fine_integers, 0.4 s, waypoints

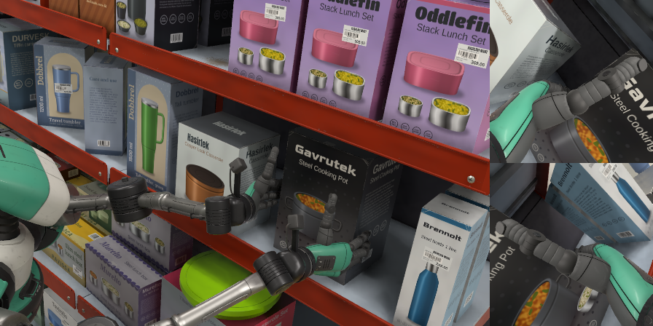R 795 -64 1232, 27 96 -3, 96 -27 -6, 74, tips 123 19 41, 24 109 123, 4 108 126, -11 103 123, -29 103 103. L 712 31 1261, 98 17 -12, 18 -98 8, 77, tips 123 -19 41, 21 -110 122, 3 -111 124, -13 -109 120, -29 -104 102. Camera 482 -1069 1832, 9 91 -41, 99 -6 10
79468,-6435,123156,-14567,-10358,-13402,7414,12330,1905,4115,2377,10863,12303,430,10775,12598,-1094,10275,12269,-2904,10294,10280,71173,3059,126106,-22899,-2937,-20434,7701,12292,-1865,4104,2099,-11031,12231,336,-11102,12419,-1311,-10862,12035,-2916,-10410,10209

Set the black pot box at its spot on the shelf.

81485,-3733,126896,-13687,-10892,-14411,7329,12382,1900,4127,2439,10680,12389,417,10805,12599,-1213,10383,12276,-2787,10409,10223,74742,7083,128353,-23222,-1369,-21586,7964,12292,-1867,4100,2157,-11403,12024,382,-11567,12360,-1308,-11214,11986,-2785,-10509,10232
